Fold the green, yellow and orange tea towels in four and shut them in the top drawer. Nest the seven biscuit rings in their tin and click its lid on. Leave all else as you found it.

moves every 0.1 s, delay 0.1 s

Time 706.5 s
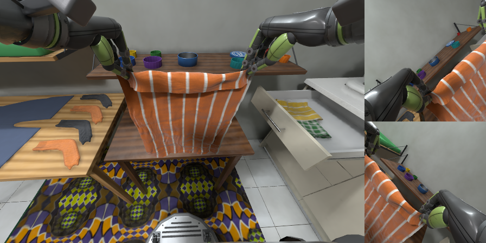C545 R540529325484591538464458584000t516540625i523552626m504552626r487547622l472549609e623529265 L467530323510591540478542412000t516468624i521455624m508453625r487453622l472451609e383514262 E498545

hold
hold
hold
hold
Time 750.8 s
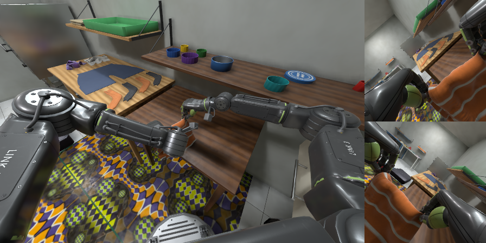C545 R502608366467593518418462544000t515537626i522550626m502552626r487546622l472549610e599563306 L471607334476593529558537428000t514460624i521447626m505449625r488453622l472451609e426546300 E490545

R498490494 L497490496e496492498
R498493497 L498494498e498495499
hold
hold
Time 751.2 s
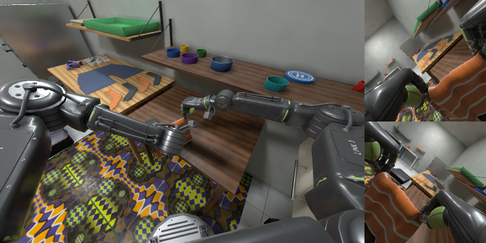C545 R501605365467593518419463545000t515537626i522550626m502552626r487546622l472549610e600560306 L470604333477593529557537427000t514460624i521447626m505449625r488453622l472451609e425540299 E490545

hold
hold
hold
R498498498
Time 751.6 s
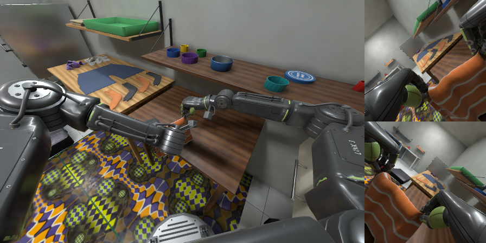C545 R501604365467593518419463545000t515537626i522550626m502552626r487546622l472549610e600560306 L470604333477593529557537427000t514460624i521447626m505449625r488453622l472451609e425540299 E490545

L499499499
hold
R499499499
hold
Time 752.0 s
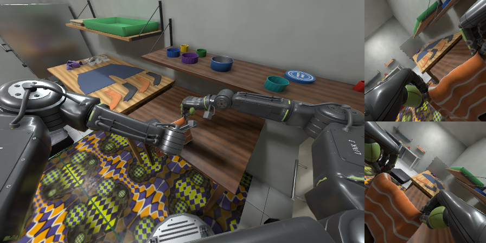C545 R501604365467593518419463545000t515537626i522550626m502552626r487546622l472549610e600560306 L470604333477593529557537427000t514460624i521447626m505449625r488453622l472451609e425540299 E490545

hold
hold
hold
hold
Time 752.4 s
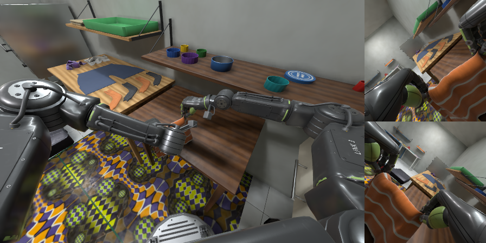C545 R501604365467593518419463545000t515537626i522550626m502552626r487546622l472549610e600560306 L470604333477593529557537427000t514460624i521447626m505449625r488453622l472451609e425540299 E490545

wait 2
R500495496500502499500 L499494498500502500500
R501490494500503499500 L499489497500503500500
R502484492500504499500 L498484495499503499500
R502480490499504499500 L498481494499504499500
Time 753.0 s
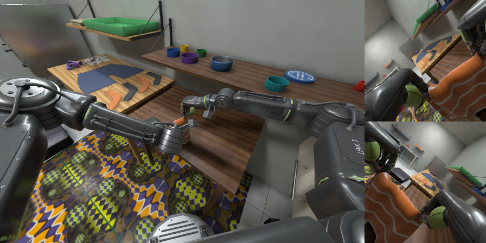C545 R502602364469593519420463547000t515537625i522550626m502552626r487546622l472549610e601559305 L470602333478593529555537425000t514460624i521447626m505449625r488453622l472451609e424539298 E490545

R502477488499505499500 L499478494499505499500
R503476487499505499500 L498477494499505499500e489483492
R504476488499505498500 L498476494498506499500e491476489
R503476488499505498500 L498476494498506499500e492470486
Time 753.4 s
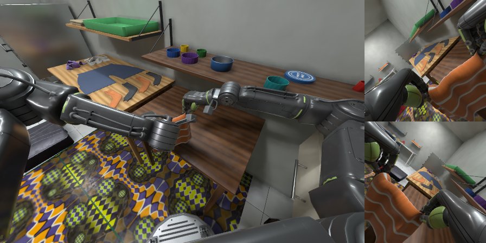C545 R503593359471594520423465554000t515537625i522550626m502552626r487546622l472549610e604555303 L470593331481594529550534420000t514460624i521448626m505449625r488453622l472451609e419533295 E490545

R503476487499506499500 L499476494499505499500e494469485
R503476486499506499500 L498476494499505499500e493471484
R503477486498506498500 L499477494498506499500e490478484
R503477486498506498500 L498477494498506499500
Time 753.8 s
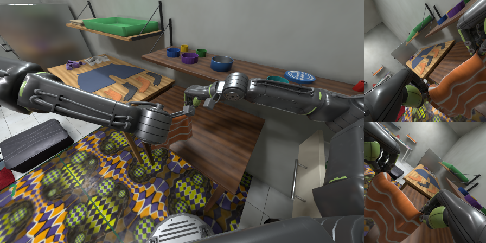C545 R505583354475595520427468561000t515537625i522550626m502552626r487546622l472549610e606551301 L469583329484595528543532416000t514460624i520448626m505449625r488453622l472451609e416520289 E490545

R503477486499506498500 L498477494498506499500
R503477486499506498500i496479490 L498477493499506498500
R503477485499506498500 L499478493499507498500
R503478485499506498500e500486498 L499478494499507499500
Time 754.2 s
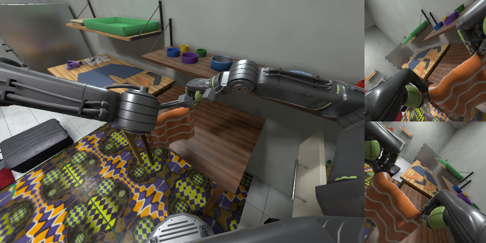C545 R507574349479596520432471567000t515537625i522550626m502552626r487546622l472549610e607546300 L469574326488596527537529412000t514460624i520448626m505449625r488453622l472451609e410515283 E490545

R502479486499506498500e498485499 L499480494498506499500
R502481488499505499500e497487499 L499482495498505499500
R502485490499504499500 L499485495499504499500
R501489492499503499500 L499489496500503499500
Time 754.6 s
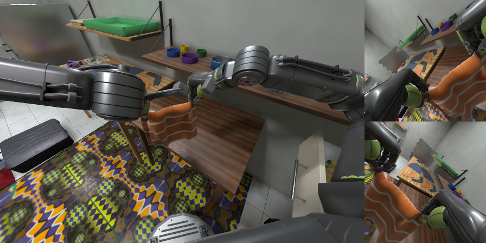C545 R509565343483596521438473574000t515537625i522550626m502552626r487546622l472549610e607540300 L469565324492596525528526408000t514460624i520448626m505449625r488453622l472451609e405512278 E490545

R500493495 L500493498500502500500
hold
hold
hold
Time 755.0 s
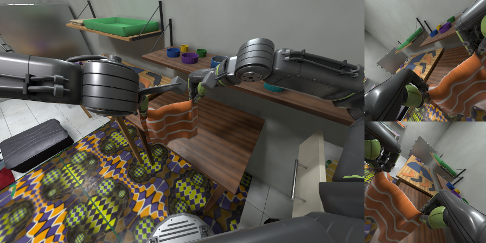C545 R509563342484597520439474575000t515537625i522550626m502552626r487546622l472549610e606538299 L469563324493597525526526407000t514460624i520448626m505449625r488453622l472451609e404512276 E490545

hold
L499499498 B499500498
B496498493
B492495484
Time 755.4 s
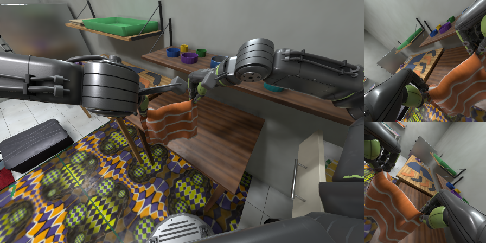C545 R509563342484597520439474575000t515537625i522550626m502552626r487546622l472549610e606538299 L469563323493597525526526407000t514460624i520448626m505449625r488453622l472451609e404512276 E490545

B487491474
B482488465
B478486457
B474484450
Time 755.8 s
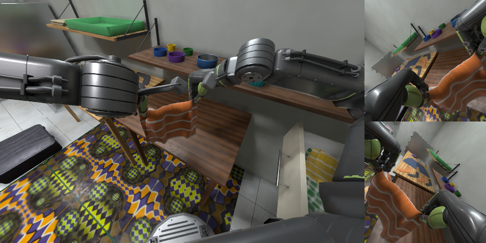C545 R510563341484597520439474575000t515537625i522550626m502552626r487546622l472549610e605538301 L469563323493597525526526407000t514460624i520448626m505449625r488453622l472451609e402511275 E490545

B470482443
B466481436
R500499498 B464480430
B461478426
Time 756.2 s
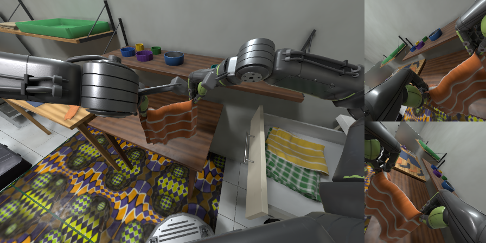C545 R509563341484597520439474575000t515537625i522550626m502552626r487546622l472549610e603538303 L469563323493597525526526407000t514460624i520448626m505449625r488453622l472451609e401511275 E490545

R499499498500501500500 B459476423
B458476420
B458476418
B457476418
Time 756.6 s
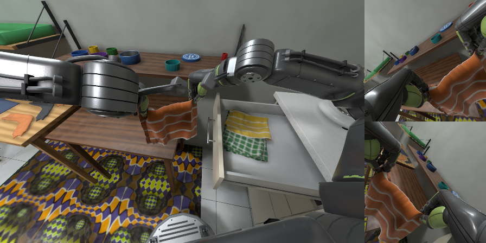C545 R509564341484597520440474575000t515537625i522550626m502552626r487546622l472549610e601538304 L469563323492597525526526407000t514459624i520448626m505448625r488453622l472451609e400511275 E490545

B456475418
B457476420
L499499498 B459477422
B462478427
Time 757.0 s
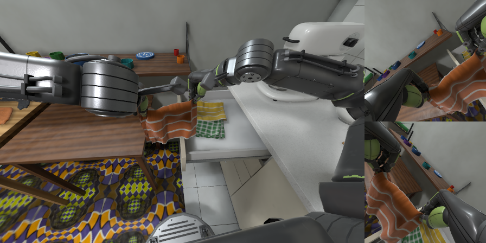C545 R509564341484597520440474575000t515537625i522550626m502552626r487546622l472549610e606538299 L469563323493597525526526407000t514459624i520448626m505448625r488453622l472451609e403511276 E490545

B465479431
B468481438
B470483443
B474485450
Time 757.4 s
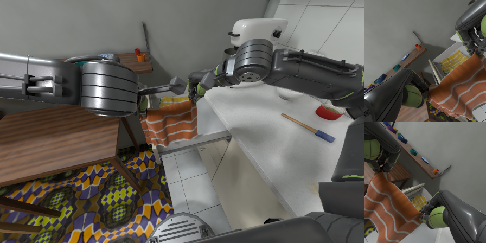C545 R509564342484597520440474575000t515538625i522550626m502552626r487546622l472549610e602538303 L469563324493597525526526407000t514459624i520448626m505448625r488453622l472451609e400512275 E490545

B479487458
B483489467
B487492475
B492495484
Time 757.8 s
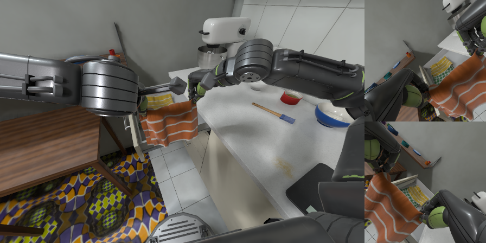C545 R509563342484597520440474575000t515538625i522550626m502552626r487546622l472549610e605538300 L469563324492596525526526407000t514459624i520448626m505448625r488453622l472451609e403512277 E490545

hold
hold
hold
hold
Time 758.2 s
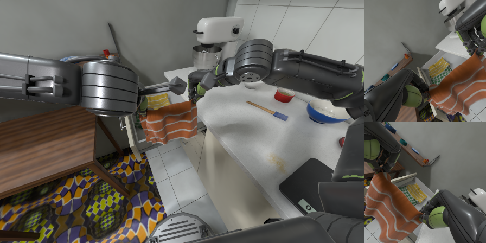C545 R509564342484597520440474575000t515538625i522550626m502552626r487546622l472549610e606538300 L469563324493597525526526407000t514459624i520448626m505448625r488453622l472451609e403512276 E490545

hold
hold
hold
hold
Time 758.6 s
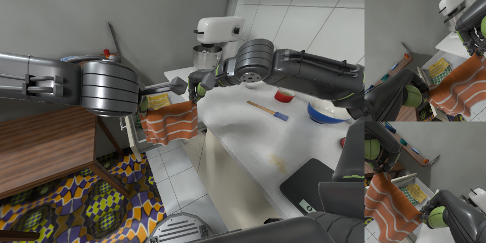C545 R509563342484597520440474575000t515538625i522550626m502552626r487546622l472549610e606538299 L469563324493597525526526407000t514459624i520448626m505448625r488453622l472451609e403512276 E490545

hold
hold
E510500
E527500
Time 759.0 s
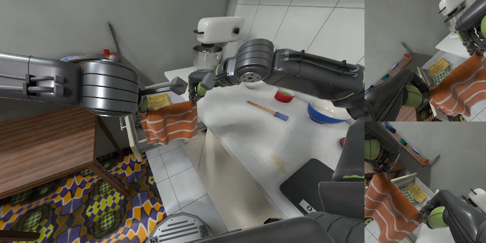C545 R509564342484597520440474576000t515538625i522550626m502552626r487546622l472549610e606538299 L469563324493597525526526407000t514459624i520448626m505448625r488453622l472451609e404512276 E490545

E542500
E540500
hold
hold
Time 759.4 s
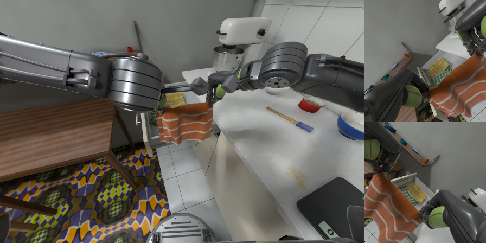C545 R524564339487597522450474583000t515538625i522551626m502552626r487546622l472549610e615538284 L482563327496597526513526404000t514459624i520448626m505448625r488453622l472451609e411512289 E498545

hold
hold
hold
hold
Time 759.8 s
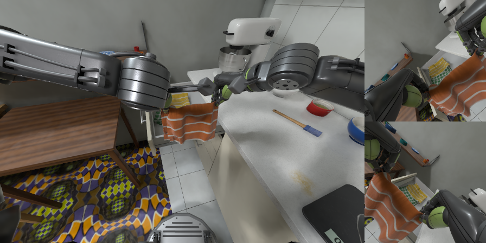C545 R529564338488597523454474585000t515538625i522551626m502552626r487546622l472549610e617538280 L486563327497597526509526404000t514459624i520448626m505448625r488453622l472451609e413512292 E500545

hold
hold
hold
hold
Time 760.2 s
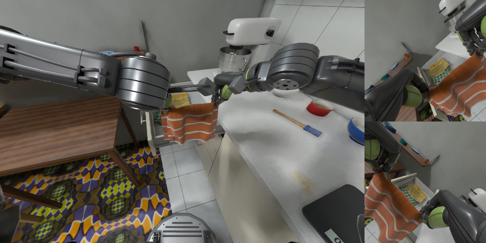C545 R529564338488597523454474585000t515538625i522551626m502552626r487546622l472549610e617538280 L486563327497597526509526404000t514459624i520448626m505448625r488453622l472451609e413512292 E500545

hold
hold
hold
hold
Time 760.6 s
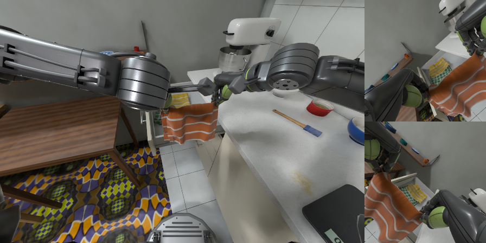C545 R529564338488597523454474585000t515538625i522551626m502552626r487546622l472549610e617538280 L486563327497597526509526404000t514459624i520448626m505448625r488453622l472451609e413512293 E500545

hold
R499503500 L499504499
R499509501 L499509500
R498515502 L498514502
R498518503 L498518503
R498521504 L498522503
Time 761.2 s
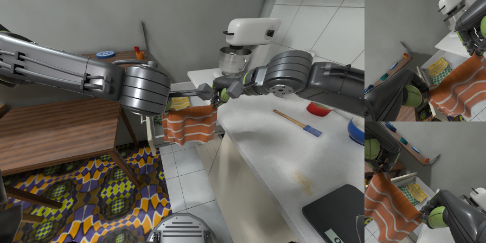C545 R529567339488597523454474585000t515538625i522551626m502552626r487546622l472549610e617540280 L486567328497597526509526404000t514459624i520448626m505448625r488453622l472451609e414513294 E500545

R498522504 L498523503
R497523504 L497524503500499500500
R497523504 L497524503e503511507
R497523504 L497524504e503509506
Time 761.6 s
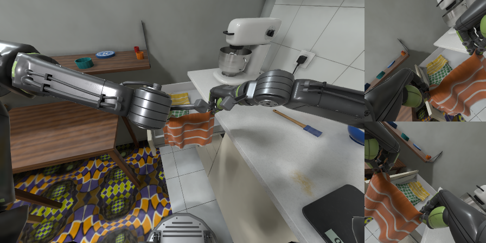C545 R528576341488597523454474585000t515538625i522551626m502552626r487546622l472549610e617545281 L486576330497597526509526404000t514459624i520448626m505448625r488453622l472451609e414519298 E500545

R498523505 L498523504e502512507
R498522506 L498522505e501515508
R497523507 L497523507e500515507
R496522509 L496523509e500514506
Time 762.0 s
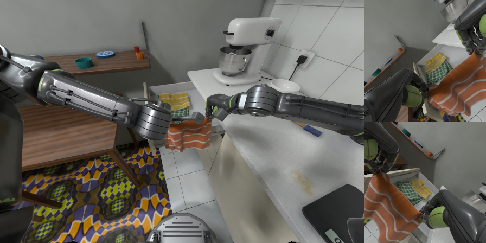C545 R527588344488597523454474585000t515538625i522551626m502552626r487546622l472549610e616550283 L485588332497597526510526404000t514459624i520448626m505448625r488453622l472451609e415524301 E500545

R496522509 L496522509
R497521510 L496521509
R497521510e493509507 L496521510
R496520511e493508507 L496520511
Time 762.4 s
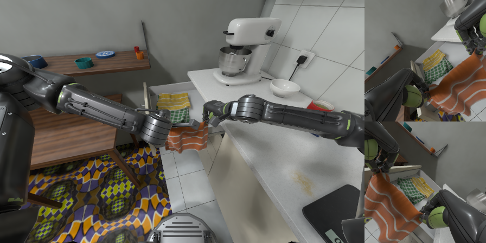C545 R526598348488597522454474585000t515538625i522551626m502552626r487546622l472549610e614555286 L483598337497597526510526404000t514459624i520448626m505448625r488453622l472451609e415531303 E500545

R496519511e493510507 L496520512
R496518513e493509507 L495518514
R495518515 L494518515
R494513518 L494513518
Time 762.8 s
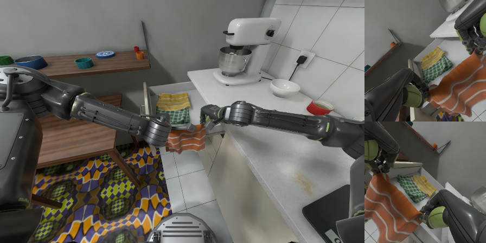C545 R524607354488597522454475585000t515538625i522551626m502552626r487546622l472549610e611559289 L482607342497597525510526404000t514459624i520448626m505448625r488453622l472451609e415537305 E500545

R494513519 L494513519
R494511520 L494511520
R494509521 L493510520e499506500
R494508521501500501500e486504511 L493508521e499504500
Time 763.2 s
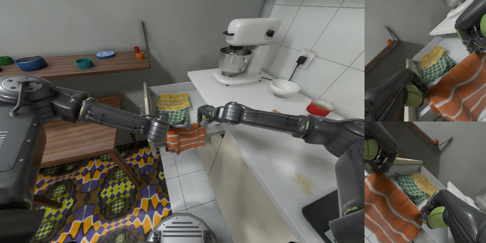C545 R522614363488597522454475585000t515538625i522551626m502552626r487546622l472549610e606562293 L480614351497597526510526404000t514459624i520448626m505448625r488453622l472451609e414541305 E500545

R494507521e486502511 L494506521501500500500e500505501
R494505520502501500500 L494505520502500500500e500504501
R495505518 L494506518
R496503514501500500500 L495504514
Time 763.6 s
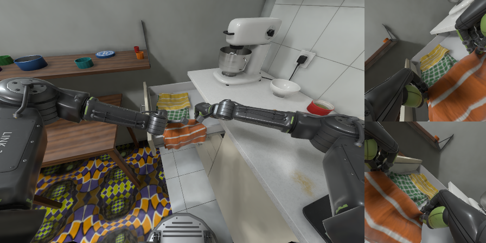C545 R520616371487596523454474585000t515538625i522551626m502552626r487546622l472549610e600563298 L477616359497596526510526404000t514459624i520447626m505448625r488453622l472451609e414543305 E500545

R497501510 L497502510
R499500505 L499500505
hold
L500498499501500500500
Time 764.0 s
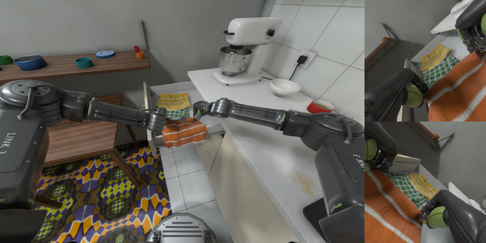C545 R518618377487596524454473585000t515538625i522551626m502552626r487546622l472549610e597563299 L476618365497596527510527404000t514459624i520447626m505448625r488453622l472451609e414544305 E500545

hold
R499499499
hold
hold
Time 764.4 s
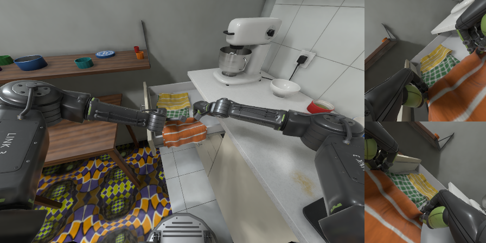C545 R518618377487596524454473585000t515538625i522551626m502552626r487546622l472549610e596564300 L476618366497596528510528404000t514459624i520447626m505448625r488453622l472451609e414544305 E500545

L500499499
R501499499 L501499498
hold
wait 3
B501500500
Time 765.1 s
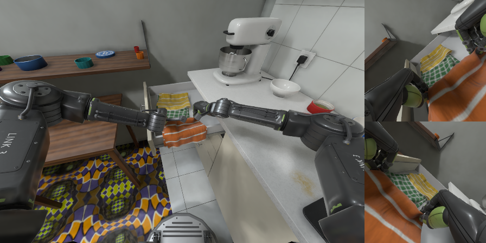C545 R518618377487596524454473585000t515538625i522551626m502552626r487546622l472549610e597564300 L476618365497596528510528404000t514459624i520447626m505448625r488453622l472451609e414544305 E500545

B502501500
B504501500
R499499500 L499500500 B505501500
B507502500
